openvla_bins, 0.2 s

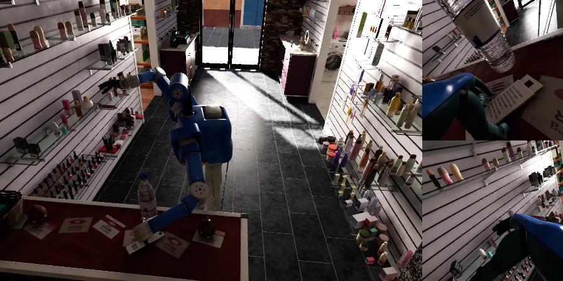R -701 -327 1742, -83 54 -17, -47 -48 74, 96, tips 15 -12 123, 21 105 124, 4 106 125. L -333 502 1358, 6 81 58, 60 44 -67, 43, tips 15 -7 121, 15 -87 121, 6 -43 74. Base. Camera 2113, 1 -85 -53

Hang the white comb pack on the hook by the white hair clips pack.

128 128 128 128 128 128 255 128 128 128 128 128 128 128 128 128 127 130 129 128 128 128 115 128 128 128 128 128 128 128 128 128 128 128 128
